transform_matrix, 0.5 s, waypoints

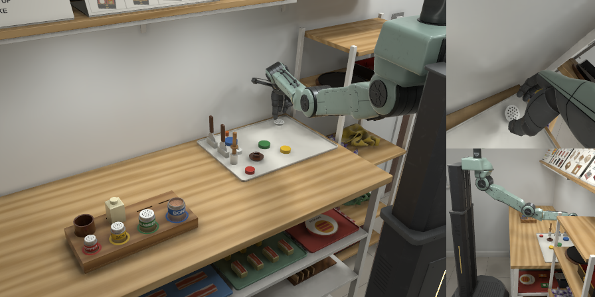R 873 -157 60, 0 -1 -100, 63 -78 0, 60, tips 19 17 149, 31 95 150, 9 96 150, -13 48 80. Base. Camera -670 796 928, 79 -35 -51, -40 -92 2
matrix: 0.780 0.626 -0.001 0.873 0.626 -0.780 -0.005 -0.157 -0.004 0.003 -1.000 0.060; gripper: 0.060; thumb: 0.019 0.017 0.149; index: 0.031 0.095 0.150; middle: 0.009 0.096 0.150; ring: -0.013 0.048 0.080
base: 0.000 0.000 0.000

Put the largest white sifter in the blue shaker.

matrix: 0.776 0.631 0.003 0.872 0.631 -0.776 -0.006 -0.158 -0.001 0.006 -1.000 0.043; thumb: 0.019 0.016 0.149; index: 0.031 0.096 0.150
base: 0.000 0.000 0.001
